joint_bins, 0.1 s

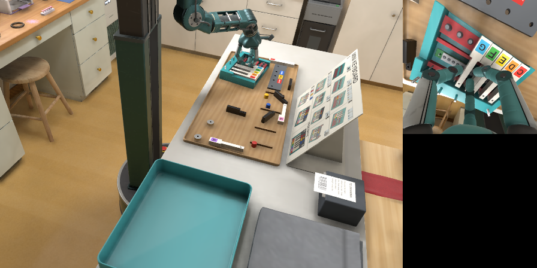R joints -40 -9 94 28 -50 133, 300 235 838, 6 5 -100, -27 -96 -7, 23, tips 0 -25 153, 15 9 150, -15 8 150. Torso joints 827. Base. Camera 278 -1152 1575, -9 75 -65, 98 17 7

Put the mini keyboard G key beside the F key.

128 128 128 128 128 128 49 128 128 128 129 129 129 127 129 128 128 128 128 128
